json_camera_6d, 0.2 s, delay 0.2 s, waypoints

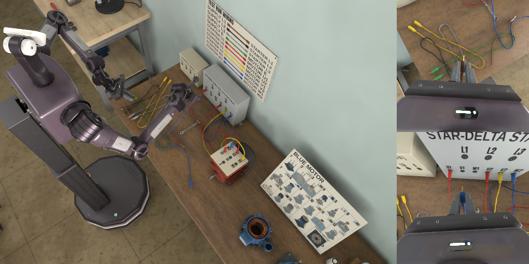R -8 -194 1667, 41 6 91, 70 61 -36, 11. L -375 -191 1670, 56 38 73, 5 87 -48, 11. Base. Camera 1520, 0 -49 -87
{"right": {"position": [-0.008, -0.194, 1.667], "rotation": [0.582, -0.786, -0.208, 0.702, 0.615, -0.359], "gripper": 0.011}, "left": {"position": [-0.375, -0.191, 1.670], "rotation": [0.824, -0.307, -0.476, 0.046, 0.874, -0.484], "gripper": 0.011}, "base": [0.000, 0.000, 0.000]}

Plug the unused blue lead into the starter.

{"right": {"position": [0.032, -0.166, 1.698], "rotation": [0.644, -0.716, -0.271, 0.609, 0.693, -0.384], "gripper": 0.000}, "left": {"position": [-0.376, -0.192, 1.670], "rotation": [0.827, -0.303, -0.473, 0.045, 0.875, -0.483], "gripper": 0.000}, "base": [0.000, 0.000, 0.001]}
